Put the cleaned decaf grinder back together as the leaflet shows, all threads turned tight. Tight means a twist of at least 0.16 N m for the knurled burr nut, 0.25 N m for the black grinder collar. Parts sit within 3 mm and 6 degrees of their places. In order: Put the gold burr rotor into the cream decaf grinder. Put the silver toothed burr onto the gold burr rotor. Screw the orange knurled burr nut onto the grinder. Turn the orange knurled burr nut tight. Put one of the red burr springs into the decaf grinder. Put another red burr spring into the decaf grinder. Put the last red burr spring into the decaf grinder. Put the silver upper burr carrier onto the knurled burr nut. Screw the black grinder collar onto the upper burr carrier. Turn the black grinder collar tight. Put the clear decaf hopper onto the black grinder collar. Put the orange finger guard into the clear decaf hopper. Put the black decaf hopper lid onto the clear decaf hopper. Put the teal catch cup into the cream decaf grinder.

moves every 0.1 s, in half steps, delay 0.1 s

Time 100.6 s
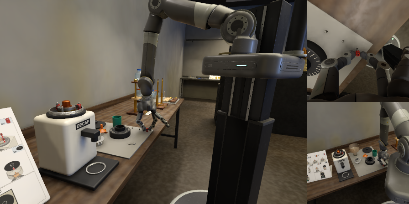C512 R493592476504600501598495520012t500481676i530624657m500516678r470624657e506426465

Rt500504498i500498502m500492497r500498502
Rt500508496i500493506m500485494r500493506
Rt500512495m500481492r500493506
Ri500492506r500492506
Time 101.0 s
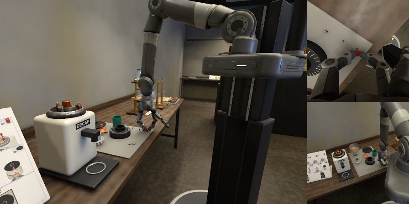C512 R493592476504600501598495520008t500482675i530621660m500514678r470621660e506426465

Ri500492506r500492506
Ri500492506r500492506
Ri500492505r500492505
Ri500492505r500492505
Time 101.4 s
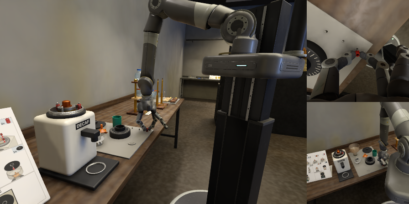C512 R493592476504600501598495520008t500483675i530612667m500514678r470611667e506426465

R505490492i500492505r500492505
R512470477i500492505r500492505
R508454454i500492504r500492504
R494446429
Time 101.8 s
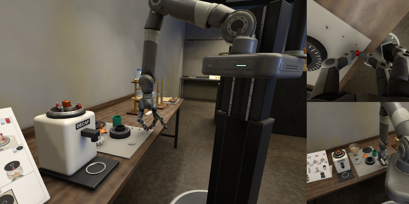C512 R495588473504600501598496519008t500483675i530602673m500514678r470602673e506423464

R479444414500502500500i500496502
R470444409i500496502r500497501
R465446413
R463446415
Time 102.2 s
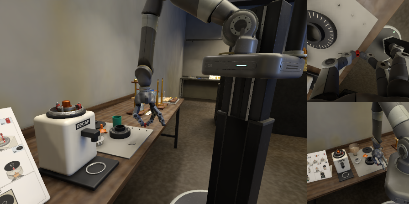C512 R490576454504600501598496519008t500483675i530596676m500514678r470596676e505411448

R461446414
R459446416500502500500e511462415
R455446418e514466411
R453448418e519472419
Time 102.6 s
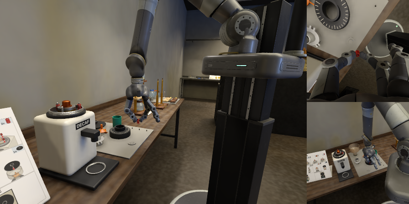C512 R481564436504600501598496517008t500483675i530595677m500514678r470595676e507401429

R451448420e520476429
R450448422498502498500e520480429
R448448421e520486429
R447450419e519490437
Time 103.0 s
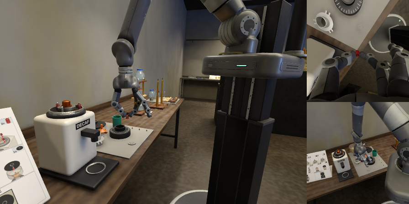C512 R470552418505600501599495517008t500483675i530595677m500514678r470595676e512396412

R444450421e516492449
R442450425e512496457
R440452427500502500500e507502462
R438454427e504510456
